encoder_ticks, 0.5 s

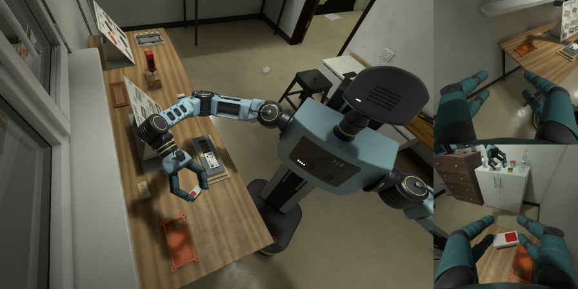R joints 50 72 -27 95 134 -83 33, 472 -260 351, 15 87 -47, 99 -17 0, 36, tips 19 -26 131, 19 26 131, -19 28 131, -19 -28 131. L joints 84 79 -76 99 135 -59 35, 522 256 302, 35 -77 -53, -91 -42 0, 58, tips 19 37 131, 19 -37 131, -19 -37 131, -19 37 131. Torso joints 639. Base. Camera 654 -104 933, -50 -30 -81, -61 79 9
2617,2869,1738,3130,3573,1108,2426,36,19,-26,131,19,26,131,-19,28,131,-19,-28,131,3008,2948,1184,3175,3579,1371,2445,58,19,37,131,19,-37,131,-19,-37,131,-19,37,131,639,0,0,2048

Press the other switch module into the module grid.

2613,2874,1741,3132,3578,1109,2423,36,19,-26,131,19,26,131,-19,7,125,-19,-6,125,3009,2951,1184,3180,3578,1373,2449,58,19,37,131,19,-37,131,-19,-37,131,-19,37,131,639,-22,-50,2031
